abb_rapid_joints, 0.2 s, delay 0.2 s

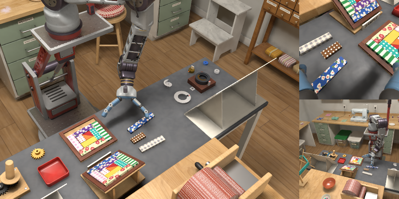R joints -24 70 126 55 -60 106, 599 18 79, 61 -50 -61, -63 -77 0, 126, tips 18 -98 130, 18 98 131, -18 98 131, -18 -99 132. Torso joints 614. Base. Camera 1393 -540 1200, -53 46 -72, 62 78 5
MoveAbsJ [-24.2,69.5,125.8,54.7,-60.3,105.9], vmax, fine, tool0;
g_MoveTo 126.1;
Set_thumb [18.4,-97.6,129.7];
Set_index [18.4,97.9,131.4];
Set_middle [-18.4,98.0,131.4];
Set_ring [-18.4,-98.7,131.5];
Set_torso [613.8];
Set_base [0.0,0.0,0.0];

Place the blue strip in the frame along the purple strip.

MoveAbsJ [-23.3,71.1,127.8,36.8,-67.0,104.5], vmax, fine, tool0;
Set_thumb [18.4,-97.5,129.7];
Set_index [18.4,98.3,131.2];
Set_middle [-18.4,98.0,131.5];
Set_ring [-18.4,-98.7,131.8];
Set_base [0.0,-0.1,0.0];
